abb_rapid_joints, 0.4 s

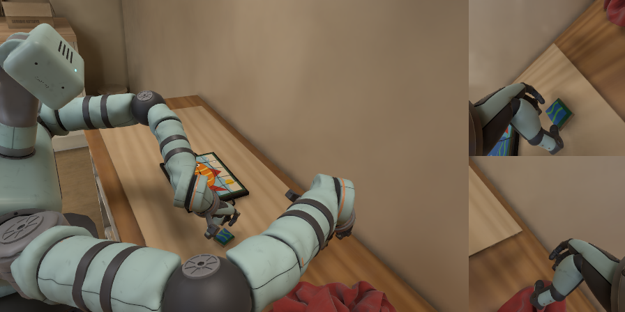R joints 122 85 -105 88 112 -56 39, 653 -361 125, 0 1 -100, 100 10 0, 29, tips 13 11 91, 13 68 91, 5 37 62. L joints 123 8 -88 81 106 -110 151, 492 -160 33, -1 1 -100, -97 -25 0, 30, tips 12 -10 91, 13 -68 92, 6 -36 62. Torso joints 124. Base. Camera 189 -632 627, 47 70 -54, 86 -50 10
T_ROB_R: MoveAbsJ [122.4,85.0,-105.5,87.8,111.8,-55.9,38.7], vmax, fine, tool0;
T_ROB_R: g_MoveTo 29.3;
T_ROB_R: Set_thumb [13.1,10.7,91.0];
T_ROB_R: Set_index [13.1,68.4,91.3];
T_ROB_R: Set_middle [5.3,36.8,62.3];
T_ROB_L: MoveAbsJ [122.9,7.5,-87.9,80.6,106.2,-110.2,150.6], vmax, fine, tool0;
T_ROB_L: g_MoveTo 29.6;
T_ROB_L: Set_thumb [12.4,-10.1,91.3];
T_ROB_L: Set_index [12.9,-68.4,91.6];
T_ROB_L: Set_middle [5.6,-36.3,62.2];
Set_torso [124.5];
Set_base [0.0,0.0,0.0];

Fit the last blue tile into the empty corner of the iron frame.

T_ROB_R: g_MoveTo 30.0;
T_ROB_R: Set_thumb [13.0,10.5,91.0];
T_ROB_R: Set_index [13.0,68.7,91.4];
T_ROB_R: Set_middle [5.3,36.8,62.4];
T_ROB_L: MoveAbsJ [122.6,4.8,-88.3,76.8,106.0,-110.0,150.8], vmax, fine, tool0;
T_ROB_L: g_MoveTo 30.3;
T_ROB_L: Set_thumb [12.3,-9.9,91.3];
T_ROB_L: Set_index [12.9,-68.6,91.7];
T_ROB_L: Set_middle [5.6,-36.4,62.4];
Set_base [-0.1,0.1,0.0];
